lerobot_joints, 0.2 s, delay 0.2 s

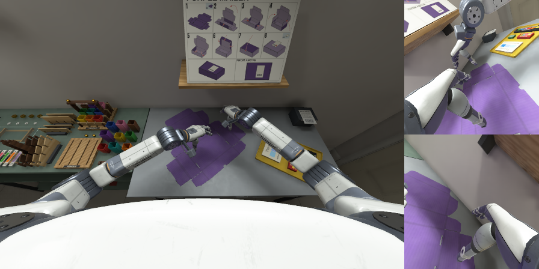R joints 31 33 -47 93 24 -47 28, 613 -138 935, 20 8 -98, 92 34 21, 96, tips 15 -12 123, 21 106 124, 4 106 125, -13 107 122, -28 104 102. L joints 26 33 -57 112 30 -47 20, 460 -3 951, 9 -24 -97, -69 68 -23, 96, tips 15 12 123, 21 -106 124, 4 -106 125, -13 -107 122, -28 -104 102. Torso joints 850. Base. Head 0 57. Camera 120 0 1547, 54 0 -84, 0 -100 0
{"right_j1.pos": 30.7, "right_j2.pos": 33.2, "right_j3.pos": -47.4, "right_j4.pos": 93.2, "right_j5.pos": 23.6, "right_j6.pos": -46.8, "right_j7.pos": 27.8, "right_grip.pos": 100, "right_thumb_x.pos": 15.0, "right_thumb_y.pos": -12.1, "right_thumb_z.pos": 123.1, "right_index_x.pos": 21.1, "right_index_y.pos": 105.7, "right_index_z.pos": 124.2, "right_middle_x.pos": 4.0, "right_middle_y.pos": 106.3, "right_middle_z.pos": 125.3, "right_ring_x.pos": -12.5, "right_ring_y.pos": 106.7, "right_ring_z.pos": 121.6, "right_little_x.pos": -28.1, "right_little_y.pos": 104.4, "right_little_z.pos": 102.2, "left_j1.pos": 25.8, "left_j2.pos": 32.7, "left_j3.pos": -56.9, "left_j4.pos": 111.9, "left_j5.pos": 30.4, "left_j6.pos": -47.2, "left_j7.pos": 19.5, "left_grip.pos": 100, "left_thumb_x.pos": 15.1, "left_thumb_y.pos": 12.0, "left_thumb_z.pos": 123.1, "left_index_x.pos": 21.1, "left_index_y.pos": -105.7, "left_index_z.pos": 124.2, "left_middle_x.pos": 4.0, "left_middle_y.pos": -106.2, "left_middle_z.pos": 125.3, "left_ring_x.pos": -12.5, "left_ring_y.pos": -106.9, "left_ring_z.pos": 121.5, "left_little_x.pos": -28.1, "left_little_y.pos": -104.4, "left_little_z.pos": 102.2, "t1.pos": 849.7, "forward.pos": 0.0, "left.pos": 0.0, "turn_left.pos": 0.0, "pan.pos": -0.1, "tilt.pos": 57.3}

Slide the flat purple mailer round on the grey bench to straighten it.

{"right_j1.pos": 30.7, "right_j2.pos": 33.2, "right_j3.pos": -47.4, "right_j4.pos": 93.3, "right_j5.pos": 23.5, "right_j6.pos": -46.8, "right_j7.pos": 27.8, "right_grip.pos": 100, "right_thumb_x.pos": 14.9, "right_thumb_y.pos": -12.0, "right_thumb_z.pos": 123.1, "right_index_x.pos": 21.1, "right_index_y.pos": 105.6, "right_index_z.pos": 124.3, "right_middle_x.pos": 3.9, "right_middle_y.pos": 106.3, "right_middle_z.pos": 125.3, "right_ring_x.pos": -12.6, "right_ring_y.pos": 106.7, "right_ring_z.pos": 121.6, "right_little_x.pos": -28.1, "right_little_y.pos": 104.3, "right_little_z.pos": 102.2, "left_j1.pos": 6.3, "left_j2.pos": 22.9, "left_j3.pos": -46.3, "left_j4.pos": 117.1, "left_j5.pos": 19.7, "left_j6.pos": -43.6, "left_j7.pos": 11.2, "left_grip.pos": 100, "left_thumb_x.pos": 15.1, "left_thumb_y.pos": 12.0, "left_thumb_z.pos": 123.1, "left_index_x.pos": 21.1, "left_index_y.pos": -105.7, "left_index_z.pos": 124.2, "left_middle_x.pos": 4.0, "left_middle_y.pos": -106.2, "left_middle_z.pos": 125.3, "left_ring_x.pos": -12.5, "left_ring_y.pos": -106.9, "left_ring_z.pos": 121.6, "left_little_x.pos": -28.1, "left_little_y.pos": -104.4, "left_little_z.pos": 102.2, "t1.pos": 849.7, "forward.pos": 0.0, "left.pos": 0.0, "turn_left.pos": 0.0, "pan.pos": -0.1, "tilt.pos": 57.3}
